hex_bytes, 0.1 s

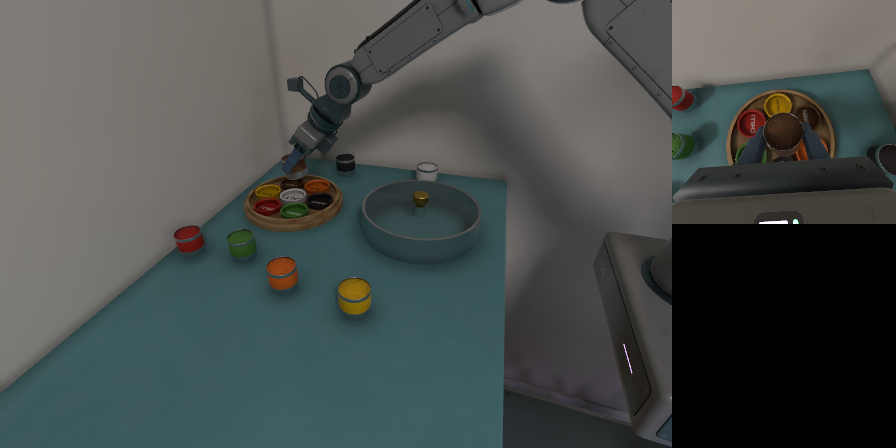R -109 331 751, -56 79 26, 40 -2 92, 48. Base. Camera 1294, -3 55 83, 100 5 0

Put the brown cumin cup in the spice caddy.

8388C18A380689E807A6A800800800
